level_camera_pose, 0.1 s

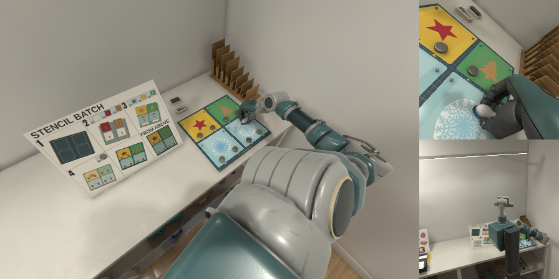R 172 650 538, 0 100 0, -62 0 79, 14, tips 13 28 124, 26 58 125, 5 58 125, -10 43 56, -22 42 51. Base. Head -49 57. Camera 672, 0 84 54, 100 0 0
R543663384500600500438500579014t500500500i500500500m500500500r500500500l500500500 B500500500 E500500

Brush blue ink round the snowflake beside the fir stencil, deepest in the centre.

R541663384500600500438500579000t509525492i495484493m500494497l501500501
